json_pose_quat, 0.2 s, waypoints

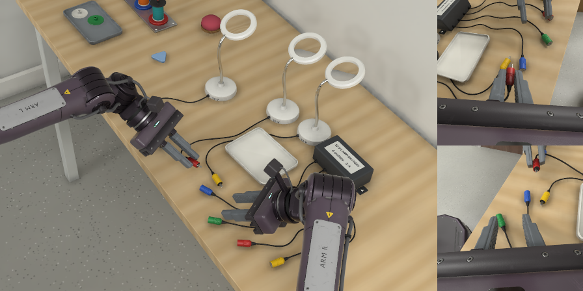R 591 -244 53, 12 81 -58, 99 -14 0, 38. L 670 -115 59, -4 -80 -60, -93 24 -26, 13. Camera -186 -461 1106, 64 21 -74, 36 -93 4
{"right": {"position": [0.591, -0.244, 0.053], "rotation": [0.300, -0.669, -0.583, -0.348], "gripper": 0.038}, "left": {"position": [0.670, -0.115, 0.059], "rotation": [0.270, 0.501, -0.740, 0.360], "gripper": 0.013}}

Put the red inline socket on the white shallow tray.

{"right": {"position": [0.561, -0.283, 0.050], "rotation": [0.307, -0.655, -0.604, -0.334]}, "left": {"position": [0.675, -0.117, 0.061], "rotation": [0.233, 0.460, -0.751, 0.412], "gripper": 0.000}}
